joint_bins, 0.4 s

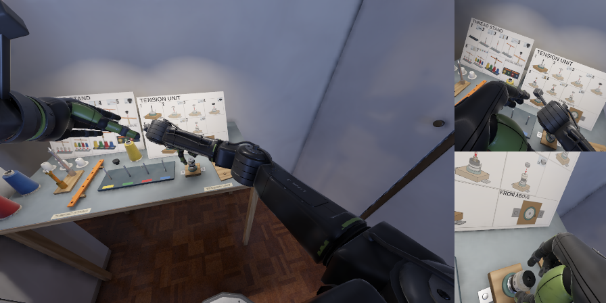R joints 79 -5 -73 50 33 -103 97, 624 -26 78, 0 -1 -100, 62 -79 1, 25, tips 15 19 124, 15 75 126, 6 44 74, -10 40 66, -21 39 59. L joints 93 47 -53 126 65 -92 120, 464 104 349, 35 -66 -66, -87 -50 4, 96, tips 15 12 123, 21 -106 124, 4 -106 125, -13 -107 122, -28 -104 102. Torso joints 363. Camera 105 -25 523, 73 -24 -63, -31 -95 0

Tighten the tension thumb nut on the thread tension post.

142 143 106 157 150 134 122 75 128 128 128 128 128 128 128 128 128 128 128 128 128 128 128 128 128 128 128 128 128 128 255 128 128 128 128 128 128 128 128 128 128 128 128 128 128 128 128
